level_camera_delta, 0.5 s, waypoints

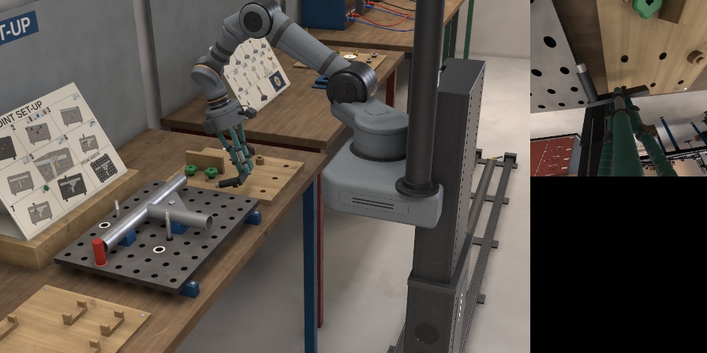R -87 840 1735, 31 95 -11, -24 18 95, 17. Base. Camera 917, -2 45 89, 100 4 0

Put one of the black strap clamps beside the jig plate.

R473432370471557513491 B500500500
